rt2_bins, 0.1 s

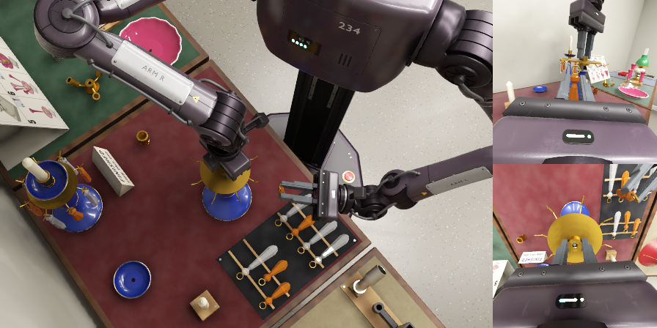R 322 -103 251, 1 -1 -100, 41 91 0, 26. L 298 34 201, 36 -91 20, -93 -37 0, 17. Base. Camera 656 92 1387, -30 -13 -95, -44 90 2

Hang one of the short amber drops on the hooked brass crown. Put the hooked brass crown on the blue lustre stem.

0 128 127 124 128 128 128 255 130 120 128 128 128 126 255 128 128 128
